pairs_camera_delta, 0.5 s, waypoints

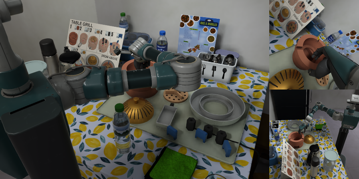R 25 -83 1218, 5 80 60, 10 -60 79, 43, tips 15 18 124, 24 76 126, 6 75 126, -10 40 66, -22 39 59. Base. Camera 845, -4 -80 -60

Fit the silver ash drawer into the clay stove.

position x=-1 y=-4 z=+0 rotation rx=+0.4 ry=+0.2 rz=-0.4 grip=+1 thumb thumb_x=+0 thumb_y=+0 thumb_z=+0 index index_x=+0 index_y=+0 index_z=+0 middle middle_x=+0 middle_y=+0 middle_z=+0 ring ring_x=+0 ring_y=+0 ring_z=-1 little little_x=+0 little_y=+0 little_z=+0 | base forward=+0 left=+0 turn_left=+0.0
